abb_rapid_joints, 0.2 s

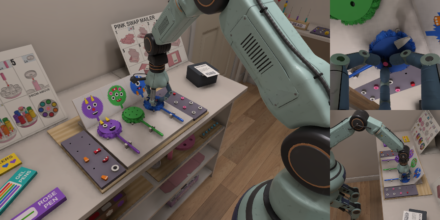R joints 21 43 85 4 45 46, 515 -204 53, -1 0 -100, 35 -94 0, 19, tips 0 -17 132, 16 9 133, -15 8 132. Torso joints 272. Base. Camera 60 393 606, 44 -65 -62, -80 -59 4
MoveAbsJ [20.7,42.8,85.5,3.9,44.6,46.4], vmax, fine, tool0;
g_MoveTo 19.0;
Set_thumb [0.0,-17.5,132.5];
Set_index [15.5,8.6,132.9];
Set_middle [-15.1,8.5,132.2];
Set_torso [272.0];
Set_base [0.0,0.0,0.0];

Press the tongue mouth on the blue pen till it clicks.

MoveAbsJ [20.7,42.1,85.7,3.9,45.1,46.5], vmax, fine, tool0;
Set_thumb [0.0,-17.6,132.7];
Set_index [15.9,8.8,132.9];
Set_middle [-14.6,8.1,132.1];
Set_base [0.0,0.1,0.0];
